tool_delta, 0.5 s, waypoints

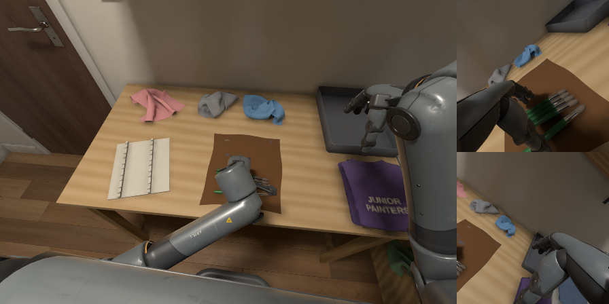R 285 342 304, 0 100 0, 14 0 99, 96, tips 17 -13 122, 29 106 123, 6 107 125, -18 107 121. L 43 607 314, 0 100 0, -11 0 -99, 94, tips 17 8 123, 29 -103 125, 6 -101 125, -18 -102 121. Base. Head 8 55. Camera 650, 0 82 57, 100 0 0

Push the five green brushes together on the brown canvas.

R500500500 L499494503500500498502t500504498i500496499m500495500r500495500 B500500500
